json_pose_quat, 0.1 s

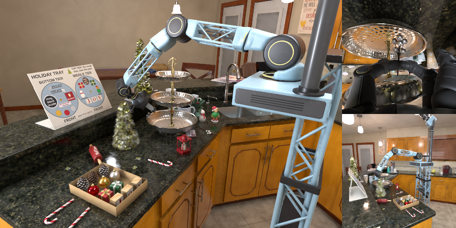R 809 -98 166, -21 -72 -66, 93 -35 9, 0, tips 0 -11 157, 30 100 173, 0 7 160, -30 100 173. Base. Camera -93 1044 681, 52 -78 -35, -83 -56 1
{"arm": {"position": [0.809, -0.098, 0.166], "rotation": [0.268, 0.757, 0.505, -0.316], "gripper": 0.000, "thumb": [0.000, -0.011, 0.157], "index": [0.030, 0.100, 0.173], "middle": [0.000, 0.007, 0.160], "ring": [-0.030, 0.100, 0.173]}, "base": [0.000, 0.000, 0.000]}

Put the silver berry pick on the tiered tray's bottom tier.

{"arm": {"position": [0.818, -0.126, 0.161], "rotation": [0.280, 0.749, 0.462, -0.383], "thumb": [0.000, -0.010, 0.156], "index": [0.030, 0.101, 0.173], "middle": [0.000, 0.003, 0.158], "ring": [-0.030, 0.101, 0.173]}, "base": [0.000, 0.000, -0.001]}
